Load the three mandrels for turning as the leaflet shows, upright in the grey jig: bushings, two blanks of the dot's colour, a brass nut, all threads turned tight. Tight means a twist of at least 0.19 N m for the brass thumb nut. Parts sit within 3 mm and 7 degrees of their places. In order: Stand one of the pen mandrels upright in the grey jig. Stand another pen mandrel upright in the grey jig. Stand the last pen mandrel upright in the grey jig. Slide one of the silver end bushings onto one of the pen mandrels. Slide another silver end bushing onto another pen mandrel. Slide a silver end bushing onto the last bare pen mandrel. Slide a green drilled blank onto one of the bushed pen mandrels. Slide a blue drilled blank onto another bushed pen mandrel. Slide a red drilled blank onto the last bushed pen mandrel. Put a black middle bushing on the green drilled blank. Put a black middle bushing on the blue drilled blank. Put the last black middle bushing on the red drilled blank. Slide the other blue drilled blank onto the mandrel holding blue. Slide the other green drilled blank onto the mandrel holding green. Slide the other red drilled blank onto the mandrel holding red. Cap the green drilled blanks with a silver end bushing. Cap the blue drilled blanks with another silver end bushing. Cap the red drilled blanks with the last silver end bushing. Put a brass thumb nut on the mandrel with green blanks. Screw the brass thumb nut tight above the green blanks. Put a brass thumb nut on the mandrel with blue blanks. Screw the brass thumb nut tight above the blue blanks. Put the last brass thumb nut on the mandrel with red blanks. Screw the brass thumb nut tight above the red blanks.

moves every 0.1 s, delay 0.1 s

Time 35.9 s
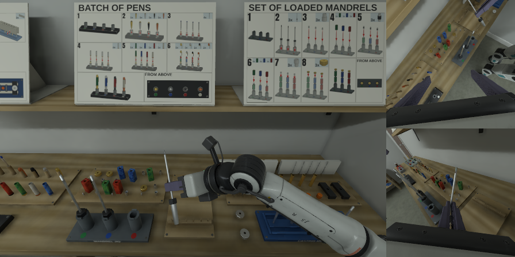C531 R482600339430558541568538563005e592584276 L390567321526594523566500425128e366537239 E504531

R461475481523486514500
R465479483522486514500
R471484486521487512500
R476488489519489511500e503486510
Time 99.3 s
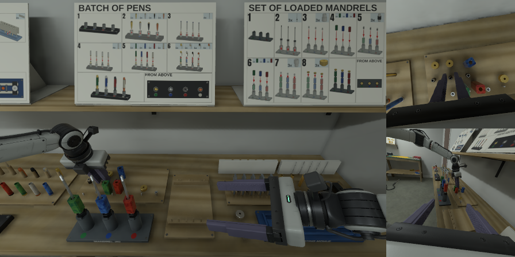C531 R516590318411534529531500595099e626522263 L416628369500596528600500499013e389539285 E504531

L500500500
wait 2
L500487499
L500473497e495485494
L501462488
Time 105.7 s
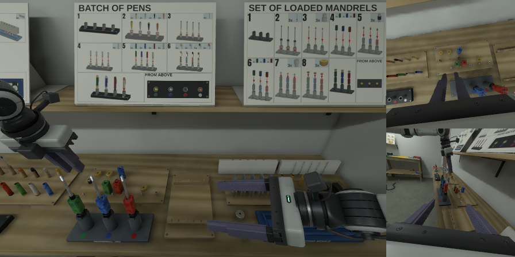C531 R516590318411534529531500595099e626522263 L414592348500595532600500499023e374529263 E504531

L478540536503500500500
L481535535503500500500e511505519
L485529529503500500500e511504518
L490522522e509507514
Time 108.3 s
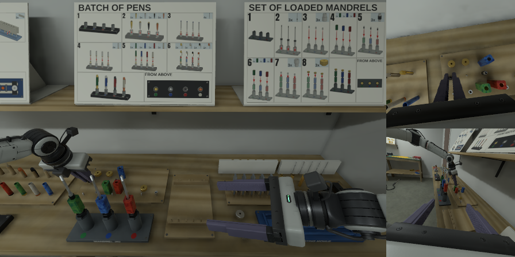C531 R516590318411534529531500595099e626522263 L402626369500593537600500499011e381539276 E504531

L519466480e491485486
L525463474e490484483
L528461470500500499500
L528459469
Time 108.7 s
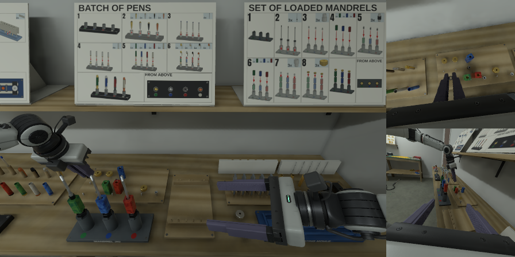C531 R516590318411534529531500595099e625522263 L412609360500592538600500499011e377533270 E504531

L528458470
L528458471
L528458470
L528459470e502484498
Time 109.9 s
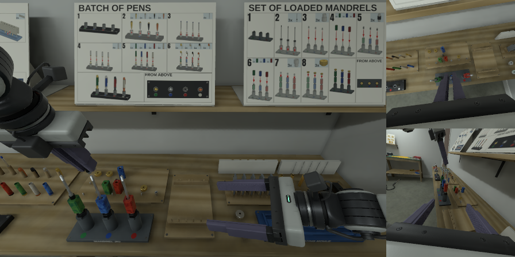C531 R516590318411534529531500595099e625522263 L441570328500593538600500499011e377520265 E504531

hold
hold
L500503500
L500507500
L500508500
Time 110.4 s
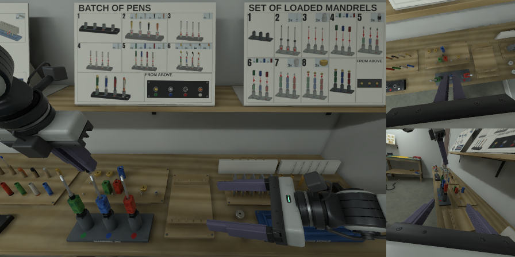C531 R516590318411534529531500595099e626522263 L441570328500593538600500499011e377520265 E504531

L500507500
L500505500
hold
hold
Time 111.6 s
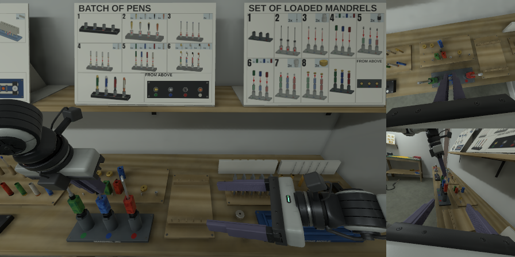C531 R516590318411534529531500595099e626522263 L441590328500593537600500499011e375526265 E504531

L500513499
L500507500
hold
L500501500
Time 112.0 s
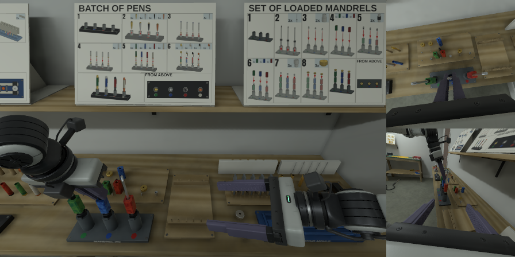C531 R516590318411534529531500595099e626522263 L441596328500593538600500499011e375528266 E504531

hold
hold
L500501500500500500512
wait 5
L500492500
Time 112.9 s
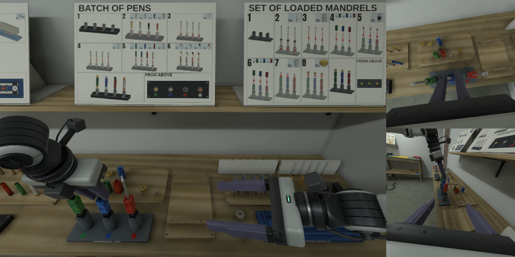C531 R516590318411534529531500595099e626522263 L441596328500593538600500499023e375528266 E504531

L500478500
L500466500
L500459500e502483497
L500461501e503484499
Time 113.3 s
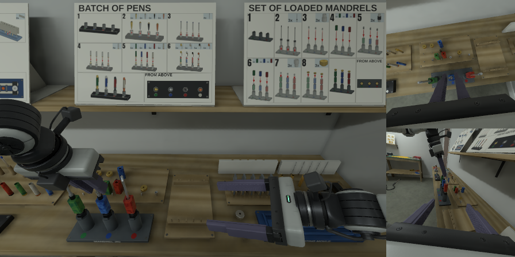C531 R516590318411534529531500595099e626522263 L441588328500593538600500499023e375526265 E504531

L500470501499499500500
L500485508498498500500
L499500520498497500500
L496516530498497500500
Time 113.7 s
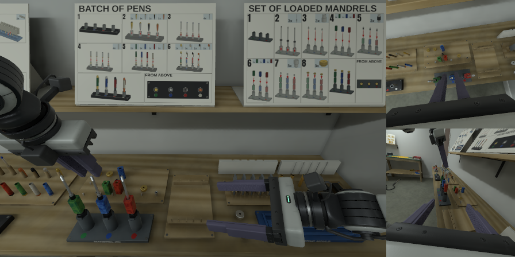C531 R516590318411534529531500595099e626523263 L441575330500593537600500501023e377521266 E504531

L492530537498497500500
L489540539498497500500
L488544538498498500500e510510517
L487545537499498500500e511511517
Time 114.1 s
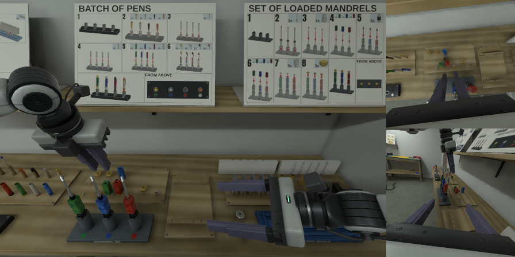C531 R516590318411534530531500595099e626523263 L438586344499595533600500505023e381523274 E504531

L486545537500498500500e512513518
L486543535499498500500
L488537533499497500500
L491530527499497500500
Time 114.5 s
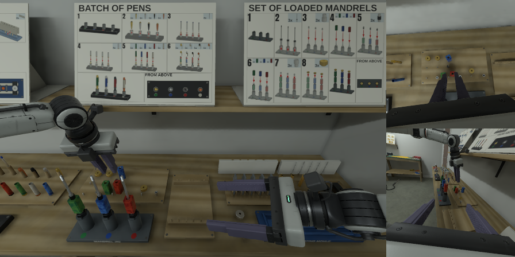C531 R516590318411534529531500595099e626522263 L433603358498595530600500508023e387528282 E504531

L494523519499498500500
L497515511500498500500
L499507505
hold
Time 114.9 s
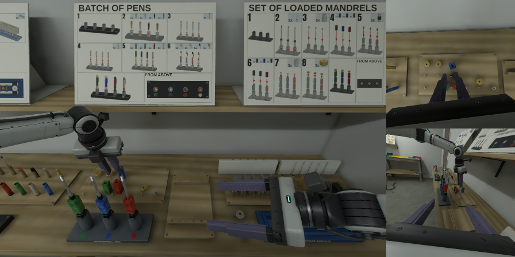C531 R516590318411534530531500595099e626522263 L429615368497596527599500512023e393533288 E504531

L500500500500500500500
hold
hold
L500509500
L500519500
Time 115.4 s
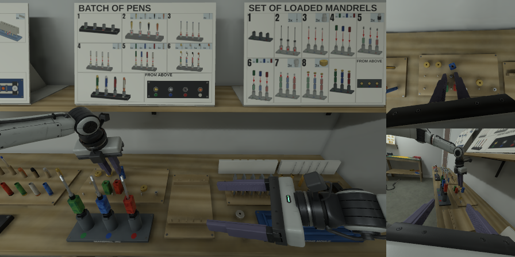C531 R516590318411534529531500595099e626522263 L429616369497596527599500512023e393533288 E504531

L499523500
L500520500
L500517499e503505503
L500514500500500500476e503502502
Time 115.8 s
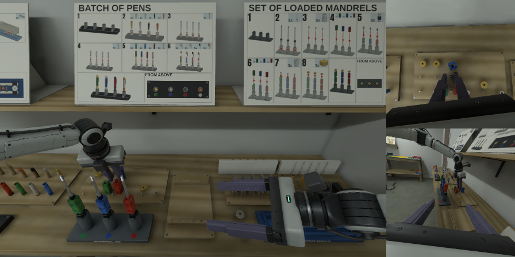C531 R516590318411534529531500595099e626522263 L429625369497596527599500512023e394537289 E504531

L500508500
hold
hold
hold
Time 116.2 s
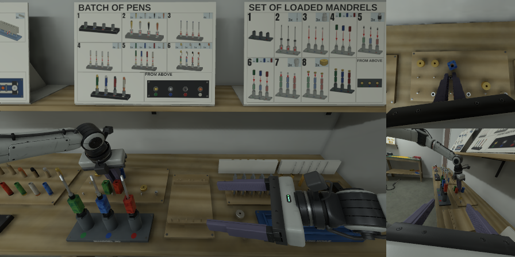C531 R516589318411534529531500595099e626522263 L429628369497596527599500512011e395538290 E504531

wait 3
L500487500
L501473499500501500500
L505463494500502500500
L509459487500502500500
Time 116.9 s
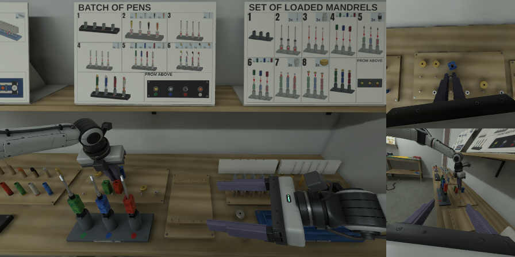C531 R516589318411534529531500595099e626522263 L429622369497596527599500512011e394535289 E504531

L515456480500502500500e491478489
L520456474500503500500
L522458470500503500500
L524460468499503500500
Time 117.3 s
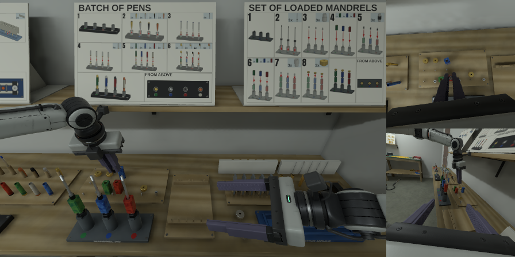C531 R516590318411534529531500595099e626522263 L436604361498596529600500508011e390527284 E504531

L525461468499503500500
L525462467499502500500
L525462466499502500500e503481496
L526463466499503500500e504479496
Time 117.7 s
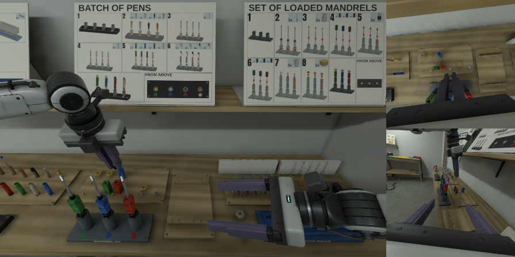C531 R516590318411534529531500595099e625522263 L446586347499596529600500504011e388521280 E504531

L525468467e506481498
L522474470498502500500e507484499
L517484476498502500500
L512493482
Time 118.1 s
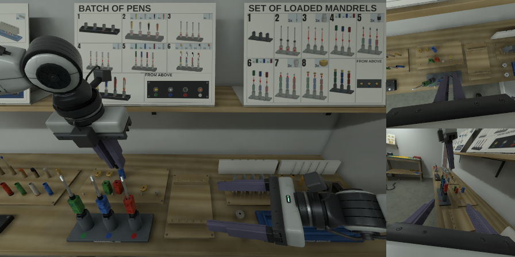C531 R516590318411534529531500595099e625522263 L456572333500596529600500501011e390513279 E504531

L507498490
hold
hold
L500500500500501500500
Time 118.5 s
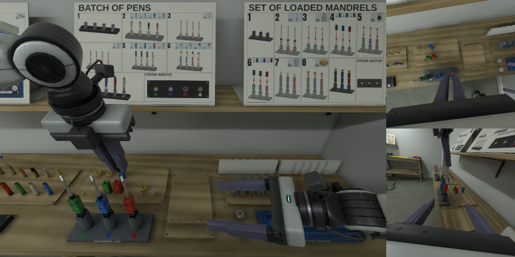C531 R516589318411534529531500595099e626522263 L460570328500596528600500500011e391511279 E504531

hold
hold
hold
L499504500
L499507500
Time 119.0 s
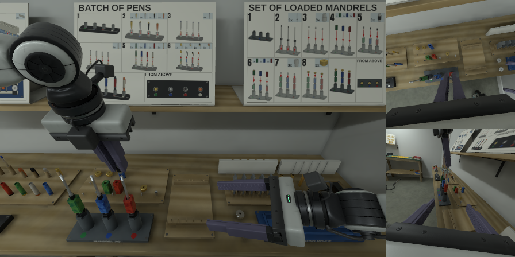C531 R516589318411534529531500595099e626522263 L460570328500596528600500499011e391511279 E504531

L500508500
L500507500
L500505500
hold
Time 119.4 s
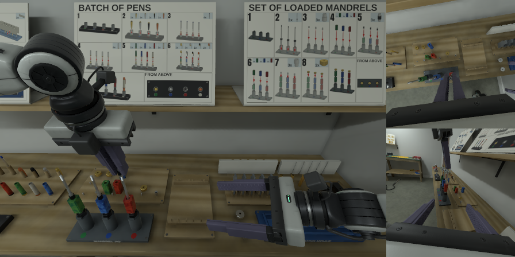C531 R516589318411534529531500595099e626522263 L459573328500596528600500499011e390512279 E504531

hold
hold
L500511500
L500524500
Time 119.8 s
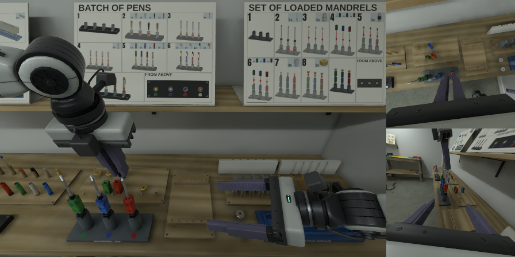C531 R516589318411534529531500595099e626522263 L459574328500596528600500499011e390512279 E504531

L500533500
L500536500e498512504
L500532500e498510503
L500525500e500508503
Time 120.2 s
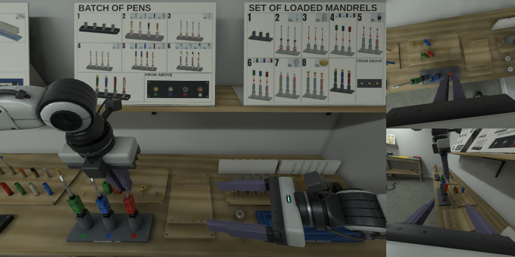C531 R516590318411534529531500595099e626522263 L459589328500596527600500499011e390517281 E504531

L500518500
L500513500
hold
L500502500
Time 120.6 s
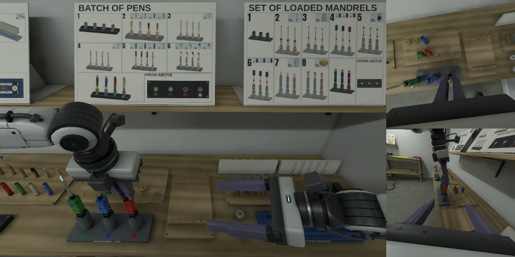C531 R516590318411534529531500595099e626522263 L459596328500596528600500499011e390520282 E504531

L500500500
hold
hold
L500500500500500500512
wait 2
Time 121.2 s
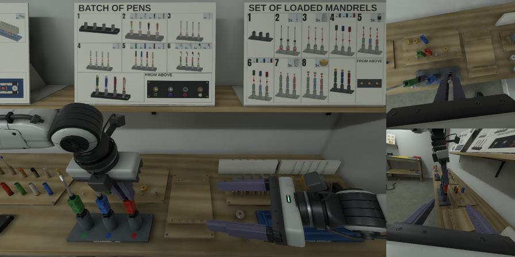C531 R516590318411534529531500595099e626522263 L459596328500596528600500499011e390521283 E504531

hold
hold
hold
L500493500
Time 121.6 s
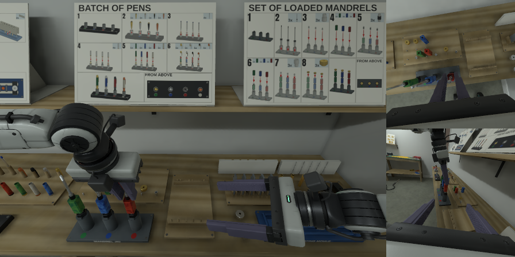C531 R516590318411534529531500595099e626522263 L459596328500596528600500499023e390521282 E504531

L500479500
L500467501
L500460500
L500461500500500500510
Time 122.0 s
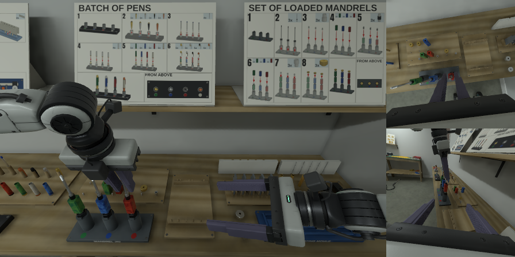C531 R516590318411534529531500595099e626522263 L459588328500596528600500499023e389518281 E504531

L500469500e503486496
L500485506500499500500e503491499
L499504514500498500500
L495519525501496500500
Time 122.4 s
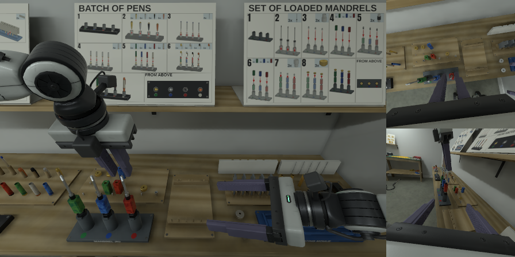C531 R516590318411534529531500595099e625522263 L459575330500596528600500500033e390513280 E504531

L489528536503494501500
L484533542504492501500
L480533544504491501500e504513509
L475532544505491501500e504513508
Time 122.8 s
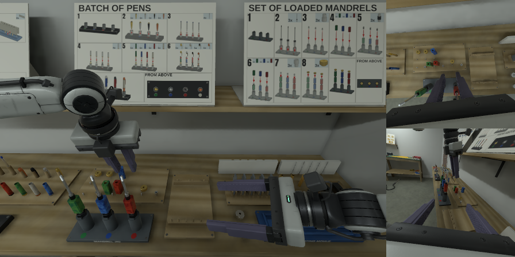C531 R516590318411534529531500595099e626522263 L454588345496595531600501510033e392518284 E504531

L473530544506490501500e504514508
L471530543506490501500e504516508
L469529543506490501500e505516508
L470529539506490501500e506515508
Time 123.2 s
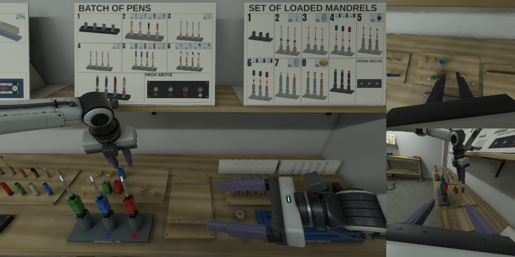C531 R516590318411534530531500595099e626522263 L442601364490593536597501524033e395524288 E504531

L473527533506491501500
L479524525505493501500
L487521516504495501500
L493515508503496500500
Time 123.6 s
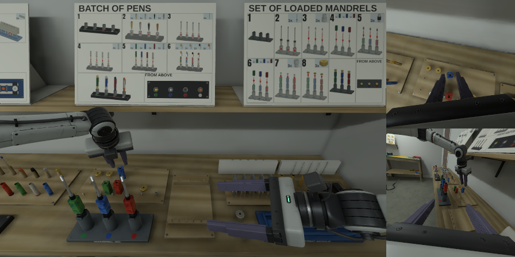C531 R516590318411534530531500595099e626523263 L432613377484590541593501536033e398531292 E504531

hold
hold
L500500500
hold
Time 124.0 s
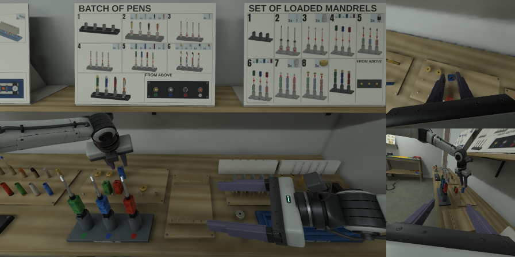C531 R516590318411534529531500595099e626523263 L431615378483589542592500538033e399533293 E504531

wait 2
L500508500500501500500
L500516500
L500519500
L501516500500500500478
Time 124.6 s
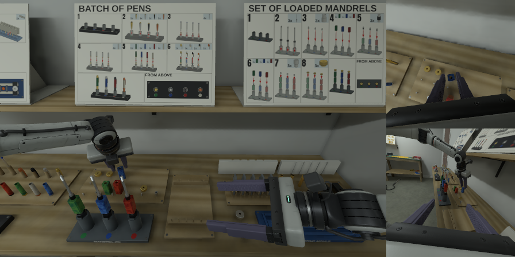C531 R516590318411534529531500595099e626523263 L430619378483589542593500538033e399535293 E504531

L500510500
hold
hold
hold
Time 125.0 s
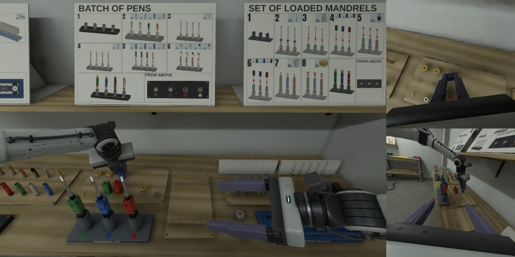C531 R516590318411534529531500595099e626522263 L430623378483589542593500538021e400537293 E504531

hold
L501488500e499490498
L502474498
L506464493500501500500
L511461486500502500500
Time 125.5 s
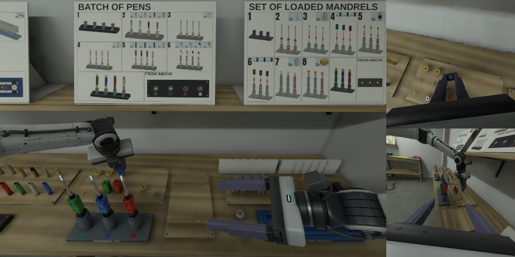C531 R516589318411534529531500595099e626522263 L431617378483589542593500537021e399533293 E504531

L514459476499503500500
L515458468499505500500
L511458463499507500500e482479480
L507458461499508500500
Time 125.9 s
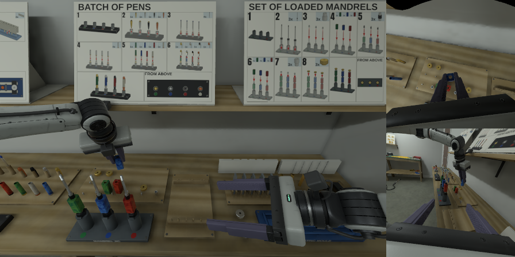C531 R516589318411534529531500595099e625522263 L436602370485589543594499534021e393525287 E504531

L505459460499508500500
L503460459499509500500
L501460459499510500500
L500461459499510501500
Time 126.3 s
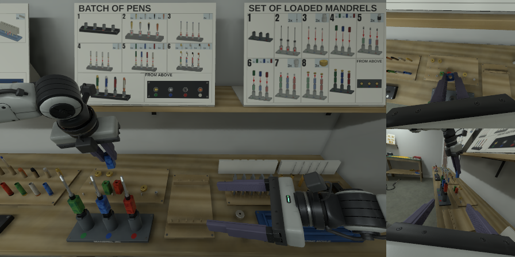C531 R516590318411534529531500595099e625522263 L439582351492589545598499520021e384520276 E504531

L501466460499510501500e486493475
L502472463499509500500
L503484470499508500500
L504495478499507500500
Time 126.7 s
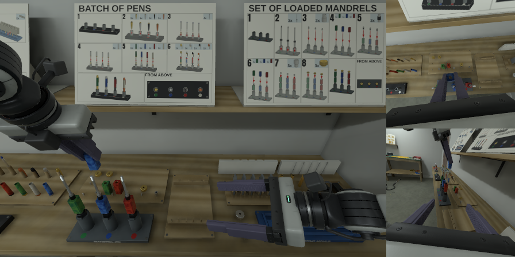C531 R516590318411534529531500595099e625522263 L439568336497589546600500507021e377518265 E504531

L503500489
L502501496500501500500
hold
hold
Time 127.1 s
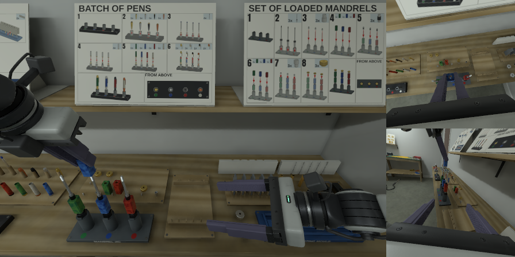C531 R516590318411534529531500595099e626522263 L441566328501589546600500499021e375519262 E504531

hold
L500504500
L500508500
L500512500
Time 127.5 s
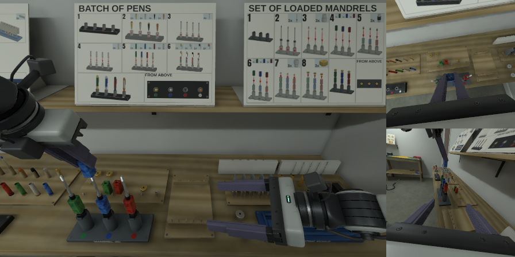C531 R516590318411534529531500595099e626523263 L441567328500589546600500499021e375519262 E504531

L500516500
L500524500
L500530500
L500529500
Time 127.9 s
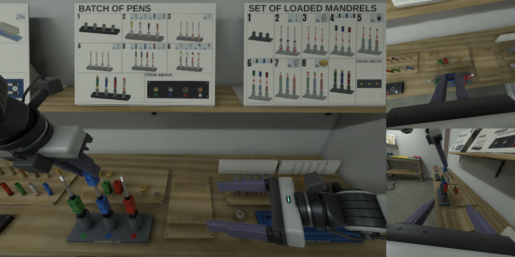C531 R516590318411534529531500595099e626523263 L441576328500589546600500499021e375522262 E504531

L500524500
L500518500
L500513500e501499500
L500506500e500498499
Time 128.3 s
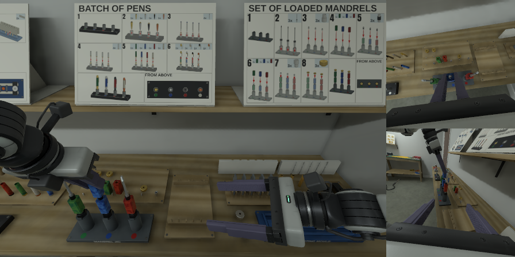C531 R516590318411534529531500595099e626522263 L441585328500589546600500499021e374526262 E504531

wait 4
L500501500500500500512
hold
hold
hold
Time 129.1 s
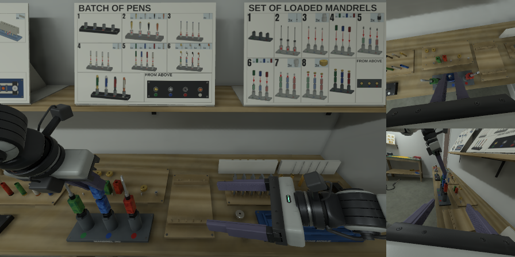C531 R516590318411534529531500595099e626522263 L441586328501589546600500499021e374525262 E504531

hold
hold
L500492500
L500478500
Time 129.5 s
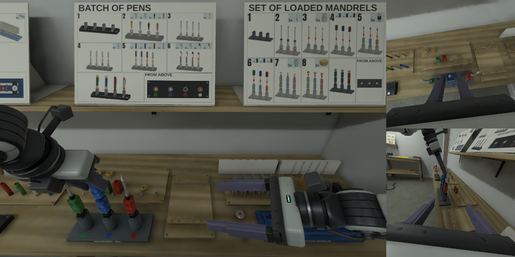C531 R516590318411534529531500595099e626522263 L441586328501589546600500499033e374525262 E504531

L500471500
L500474500500501500500
L500481502500505500500
L500490504501510500500
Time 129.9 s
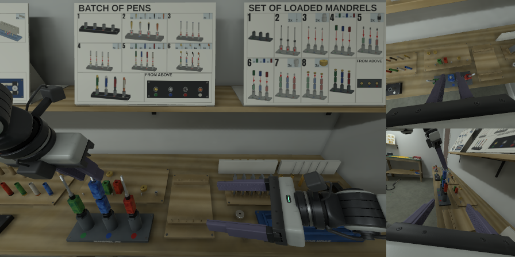C531 R516590318411534529531500595099e625522263 L441576328501589546600500499033e374523261 E504531

L500497508503517499500
L501501513504523499500
L500504519504526499500
L498509523504528499500
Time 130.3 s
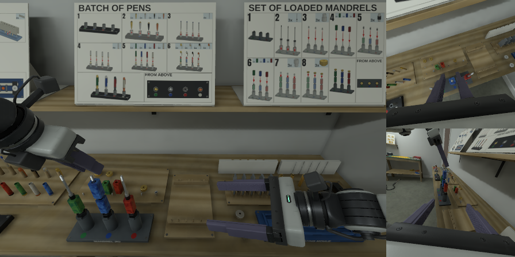C531 R516590318411534529531500595099e626522263 L441573331513587547597499474033e371526257 E504531

L495515525504528499500
L493520525505528499500
L490525525505528498500e500506502
L487529525505529499500e503503509
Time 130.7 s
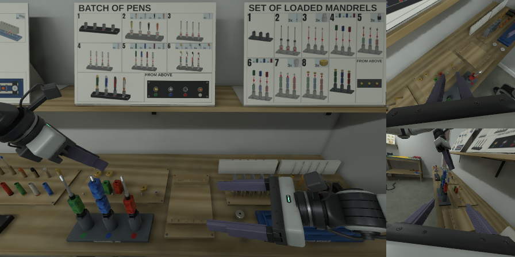C531 R516590318411534529531500595099e626522263 L439579342534584542578500437033e370531255 E504531

L484533524505529499500
L482537522505529499500
L482538520505528499500
L483538517505526499500
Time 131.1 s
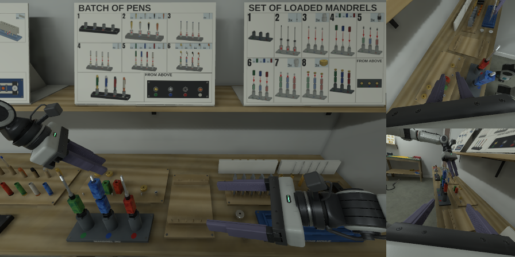C531 R516590318411534530531500595099e626522263 L433594352552581528544503410033e373534262 E504531

L486534514505523500500
L489529510504519500500
L493523506503515500500
L496518503503511500500
